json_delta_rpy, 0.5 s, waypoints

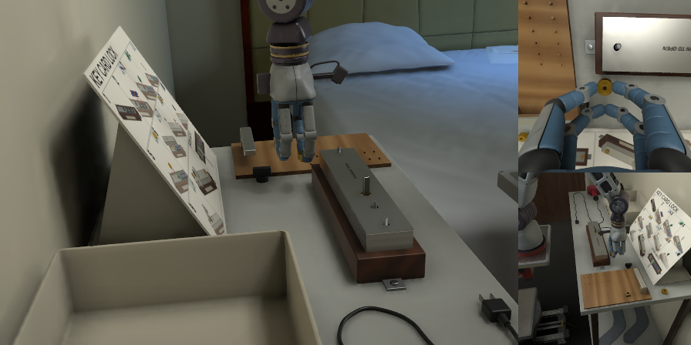R 732 -171 865, -1 -1 -100, -5 100 -1, 18, tips 18 -16 147, 18 18 146, -18 6 143, -18 -6 143. Camera 855 799 1205, -6 -93 -36, -99 9 -5

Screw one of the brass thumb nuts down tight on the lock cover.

{"arm": {"position": {"x": -27.5, "y": 115.6, "z": 45.4}, "rotation": {"roll": 0.5, "pitch": 0.2, "yaw": 33.6}, "grip": 0.03, "thumb": {"thumb_x": -0.1, "thumb_y": 3.8, "thumb_z": -1.4}, "index": {"index_x": 0.0, "index_y": -4.0, "index_z": -0.6}, "middle": {"middle_x": 0.0, "middle_y": 6.2, "middle_z": 2.7}, "ring": {"ring_x": 0.0, "ring_y": -6.2, "ring_z": 2.7}}}
